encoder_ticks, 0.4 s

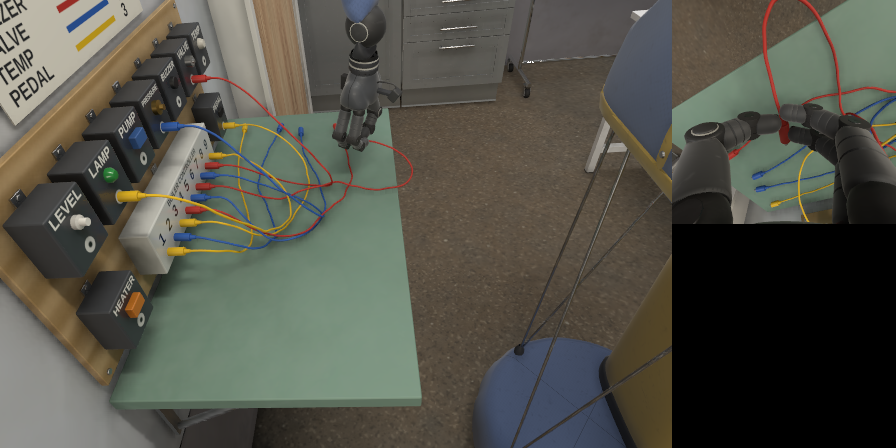R joints 100 57 -120 130 -71 -16 100, 569 -340 866, 10 -6 -99, 51 86 0, 2, tips 0 -15 158, 15 4 159, -15 16 160. Torso joints 730. Base. Camera 534 523 1410, 10 -73 -67, -99 -4 -9
3188,2702,683,3522,1239,1867,3181,2,0,-15,158,15,4,159,-15,16,160,730,0,0,2048

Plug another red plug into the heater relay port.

3179,2565,709,3541,1234,1881,3263,0,0,-3,151,15,-5,154,-15,4,154,728,0,0,2048
